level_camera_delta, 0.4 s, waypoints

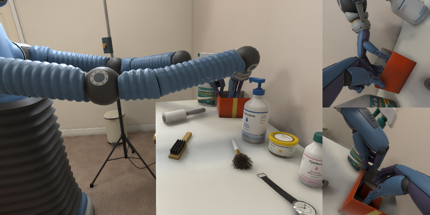R 300 252 778, -5 98 19, 36 -16 92, 52, tips 15 8 144, 23 75 142, 6 75 142, -10 76 137. L 258 234 838, 40 90 19, -87 31 37, 0, tips 16 -34 144, 15 -48 143, 6 -36 76, -9 -35 58. Camera 318, -2 33 94, 100 5 0

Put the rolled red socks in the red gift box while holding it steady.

R507415471500500500499t500500500i500500500m500501499r500500500 L500500500500500500501t499490499i502512495m500500498r500500500
